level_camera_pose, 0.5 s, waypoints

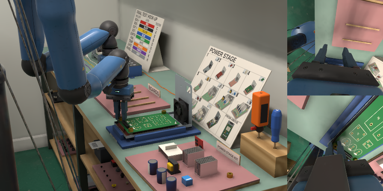R -104 642 1603, 0 100 0, 96 0 -29, 16. L -148 568 1781, 0 100 0, 93 0 36, 50. Base. Camera 704, -1 33 94, 100 3 0
R474660651500600500596500471016 L463642695500600500593500536050 B500500500

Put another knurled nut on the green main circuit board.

R475661650500600500509500400009
